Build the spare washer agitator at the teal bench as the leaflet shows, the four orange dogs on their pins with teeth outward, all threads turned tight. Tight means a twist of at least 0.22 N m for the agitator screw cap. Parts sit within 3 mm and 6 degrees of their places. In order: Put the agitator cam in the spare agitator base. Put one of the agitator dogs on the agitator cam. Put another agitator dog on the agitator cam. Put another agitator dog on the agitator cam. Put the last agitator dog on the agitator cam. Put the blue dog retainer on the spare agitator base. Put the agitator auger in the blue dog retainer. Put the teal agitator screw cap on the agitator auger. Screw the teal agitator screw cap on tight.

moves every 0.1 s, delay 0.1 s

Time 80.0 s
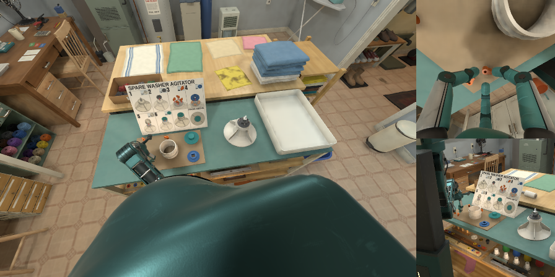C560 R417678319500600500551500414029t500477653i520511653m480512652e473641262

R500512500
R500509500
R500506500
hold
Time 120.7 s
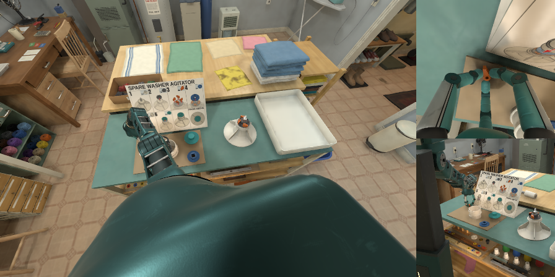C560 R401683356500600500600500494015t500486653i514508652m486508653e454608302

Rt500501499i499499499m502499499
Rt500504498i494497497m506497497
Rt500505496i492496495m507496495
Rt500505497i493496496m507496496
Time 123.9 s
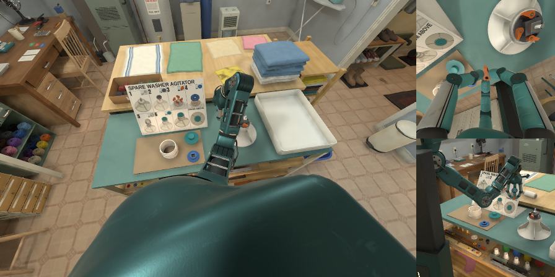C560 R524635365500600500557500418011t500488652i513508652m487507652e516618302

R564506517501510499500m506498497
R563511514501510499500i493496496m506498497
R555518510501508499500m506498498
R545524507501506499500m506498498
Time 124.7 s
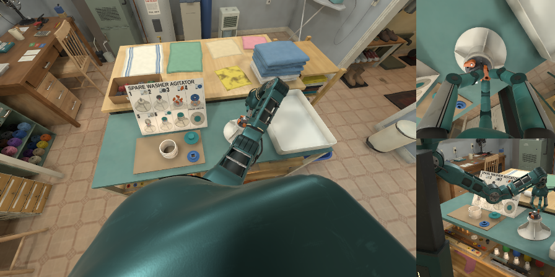C560 R557648372500600500541500409011t500488652i513508652m488507652e531609303

R499508500m504500498
Rt500502499m504500498
Ri494496497m504500498
Rm504500499
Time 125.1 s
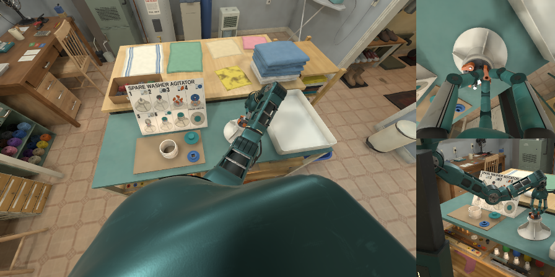C560 R557651372500600500541500409012t500488652i514508652m487507652e531611302

Rm504500499
Rm504500499
Rm504499498
Rm504499498
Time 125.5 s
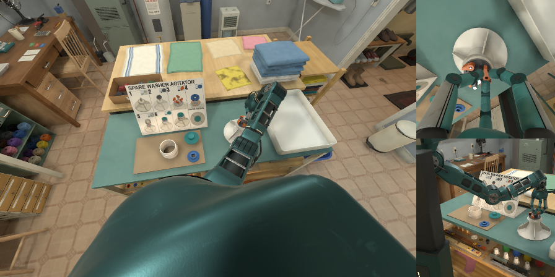C560 R557651372501600500542500409012t500488652i513508652m487507652e531611302

Rm504499498
Rm504500499
Ri494496497m504500499
R500500500499500500500i494496497m504500499
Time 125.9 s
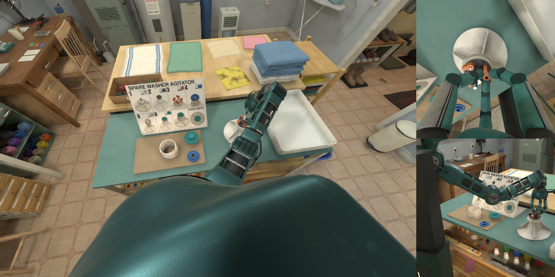C560 R557651372501600500542500409012t500488652i513508652m487507652e531611302

R501501500m504499498
Rm504499498
Rm504499498
R500502500m504500499
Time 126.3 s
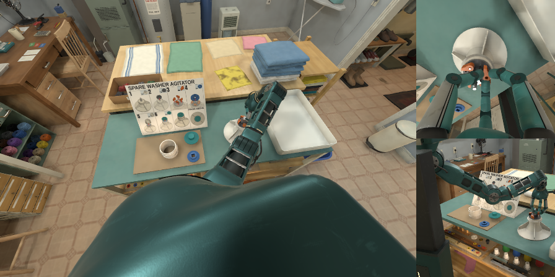C560 R558652372501600499542499409012t500487652i513508652m487507652e531610302

R500504500500499499500m504500499
R500505500500495499500m504500499
R499504500500492500500m504499498
Rm504499498
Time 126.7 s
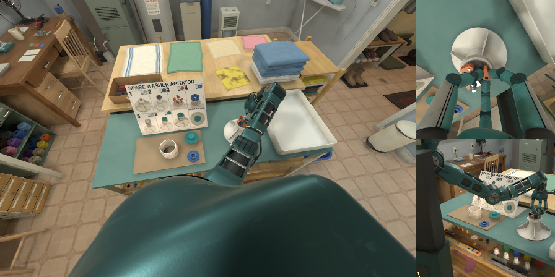C560 R558653372501600500546499411012t500487652i513508652m487507652e531610302

R500501500500498500500i495496497m504499498
Ri495496497m504500499
Ri495496497m504500499
Ri495496497m504500499
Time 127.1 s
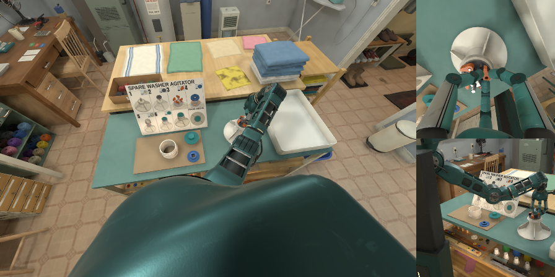C560 R558653372501600500549499413012t500487652i513508652m487507652e531610303

Ri495496497m504499498
Ri495496497m504499498
Ri495496497m504499498
Ri496497498m503500499
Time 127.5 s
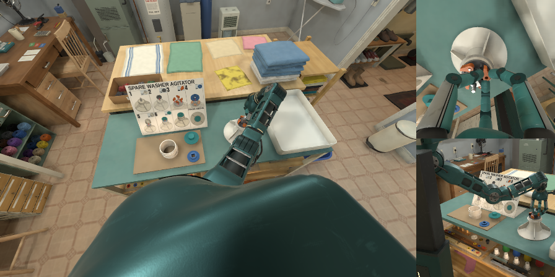C560 R558653372501600500549499413012t500487652i513508652m487507652e531610303

Rt500501500i499499500m501500500
Rt500499500i501500500m499500500
Rt500498500i501501500m499501500
Rt500498500i501501500m498501500
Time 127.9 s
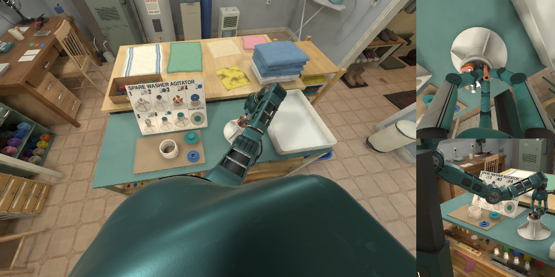C560 R558653372501600500549499413014t500487652i514508652m487508652e531610303

Rt500497500i502501500m497501500
Rm498501500
Rt500497500
Rt500497500m499501500
R500497499t500491500i506503500m494504500
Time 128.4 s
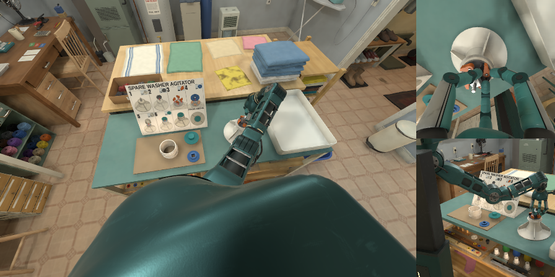C560 R558653372501600500549499413019t500483652i516509652m484509652e531610303

R500495499t500487500i511506500m489506500
R500491500t500485500i514508500m486508500
R500488500t500489500
R500487500
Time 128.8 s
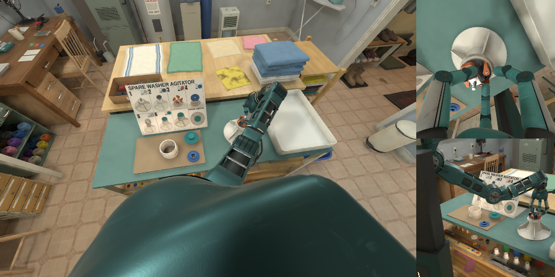C560 R558652372501600500549499413041t500471653i525514652m476514652e531609303

R500488500
hold
R500497500
hold
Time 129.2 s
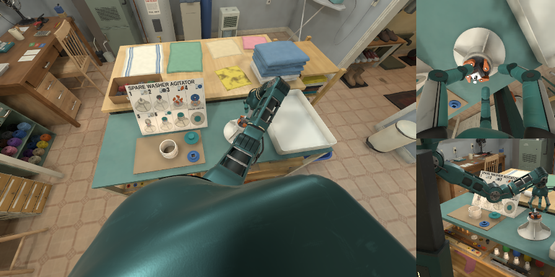C560 R558647372501600500549499413054t500465653i531518652m469518652e532608303

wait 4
R497496499
R493493496500499500500
R483492490500497500500
R472494483500496500500
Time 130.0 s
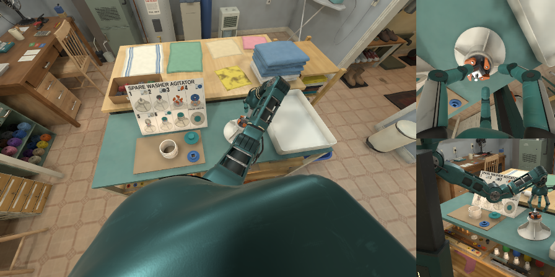C560 R557645372501600500549499413054t500465653i531518652m469518652e531609303

R460498474500494500500
R453501467500492500500
R451504460501490500500
R452505456503490500500
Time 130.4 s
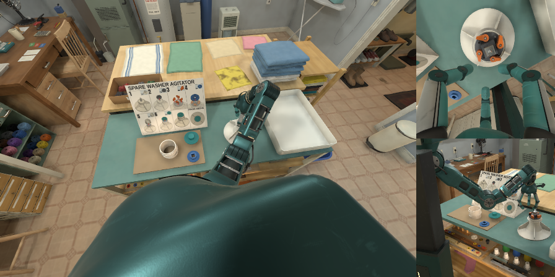C560 R542644362502600501556500417054t500465653i531518652m469518652e523620297

R453507454504490499500
R453508454505489499500
R454510458506488499500
R454512465505486499500
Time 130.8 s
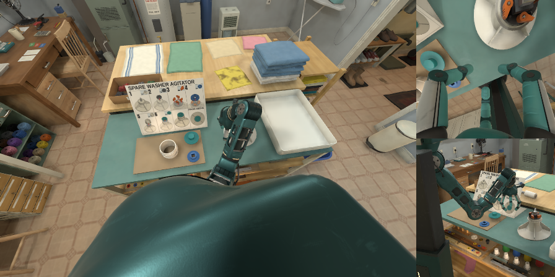C560 R522647344503600508568504426054t500465653i531518652m469518652e512634282

R454515479500485500500
R453519492495484501500
R450524501492484502500
R447528503491485502500
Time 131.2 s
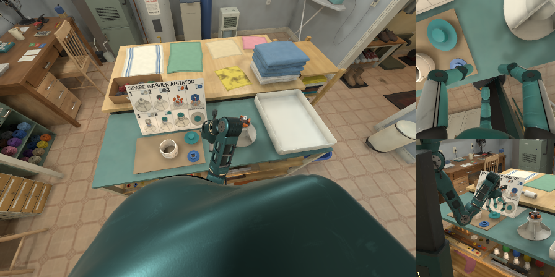C560 R503652334502599511582504442054t500465653i531518652m469518652e502641272

R450530498493488501500
R459531492496491500500
R472531490498494501500
R484528492500497501500
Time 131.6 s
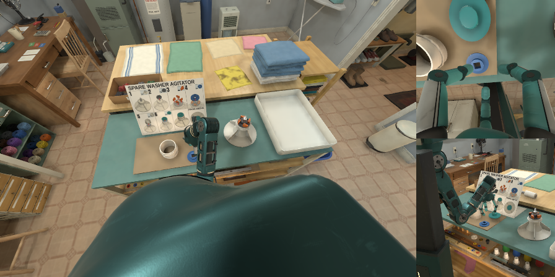C560 R482666332501600500591499459054t500465653i531518652m469518652e495642267

R493522496
R498515499
R500507501
R500502500500500500500
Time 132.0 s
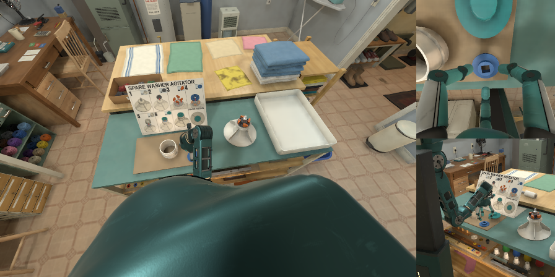C560 R479675331500600500592500460054t500465653i531518652m469518652e494643263

hold
hold
hold
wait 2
R500501500500511500500
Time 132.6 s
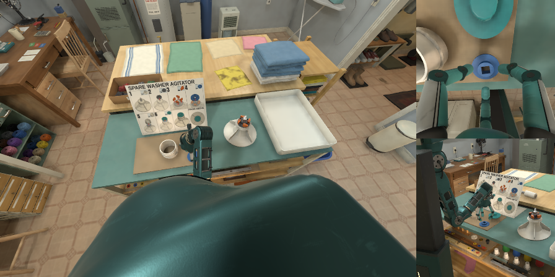C560 R479675331500600500592500460054t500465653i531518652m469518652e494643263

R500503499500523500500
R499505498500529500500
R499508499500527500500
R499512499500517500500
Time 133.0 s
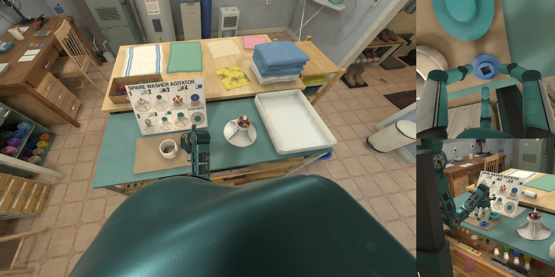C560 R479676330500600500575500434054t500465653i531518652m469518652e494644259

R500516500
R500516500501501500500
R500513500t500503500i498499500m502499500
R500507499t500508500i493496500m507496500
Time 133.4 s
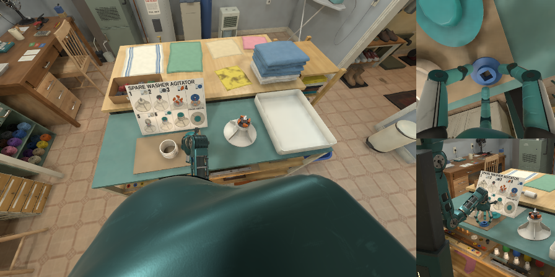C560 R479682330500600500568500426054t500465653i531518652m469518652e493645255

R500502500t500512500i490494500m510494500
Rt500512500i490494500m510494500
Rt500502500i496498500m504498500
Rt500502498i496498498m503498498
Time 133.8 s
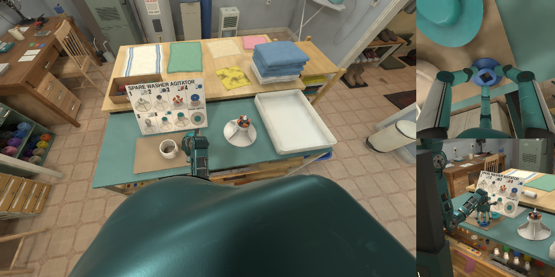C560 R479683330500600500568500427037t500475653i524514653m476514653e493645254

Rt500505497i492495496m508496496
Rt500508496i490494495m510494495
hold
Rm509495496
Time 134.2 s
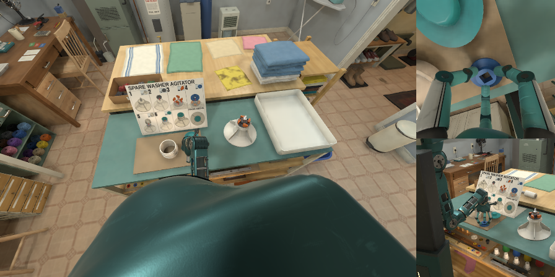C560 R479684330500600500568500427035t500475652i523513652m477513652e494645254

hold
Rt500506498
hold
R500499500
R500494500
R501487500
R505475503500501500500
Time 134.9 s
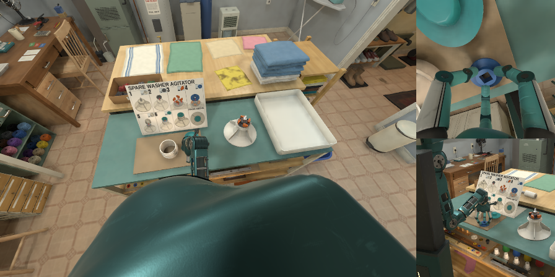C560 R479683330500600500568500427035t500475652i523513652m477513652e494645254

R511465505
R522457508499503500500
R534454508499505500500
R545455504499508500500
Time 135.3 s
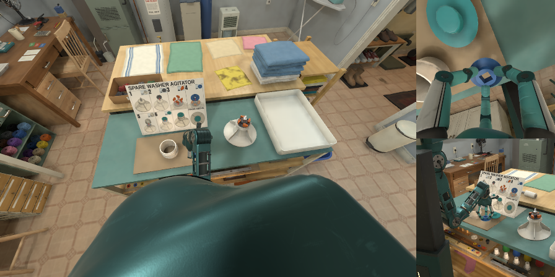C560 R483669332500600500566500425035t500475652i523513652m477513652e494644261

R551459499500509500500
R551465503500510499500
R549471512499510499500
R547478528499509499500
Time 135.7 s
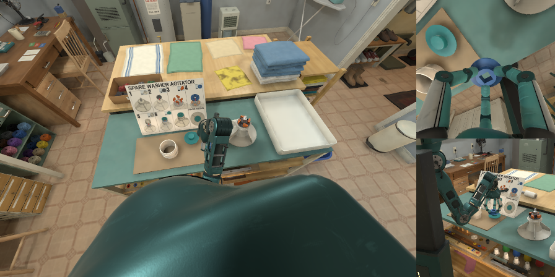C560 R505651334500600501555501417035t500475652i523513652m477513652e504639276

R547483540499508499500
R546486547500507499500
R545488548500506500500
R545489546501506500500
